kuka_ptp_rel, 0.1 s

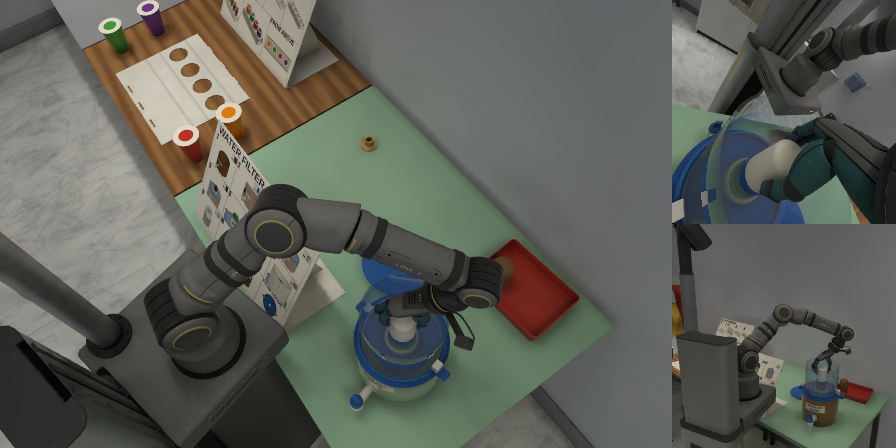R joints 22 45 -42 77 26 106 173, 311 -277 247, -1 0 -100, -52 86 1, 43, tips 12 10 104, 17 66 105, 4 66 105. Torso joints 590. Base. Camera 26 -453 1199, 33 37 -87, 65 -75 -7

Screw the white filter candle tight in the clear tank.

PTP_REL {A1 -0.43, A2 -0.32, A3 -0.07, A4 0.45, A5 -0.50, A6 -0.51, A7 -0.39}
GRIP(28.3)
SET_thumb({thumb_x -1.4, thumb_y -8.4, thumb_z 2.0})
SET_index({index_x 0.7, index_y 3.8, index_z 1.6})
SET_middle({middle_x 0.2, middle_y 3.0, middle_z 1.1})
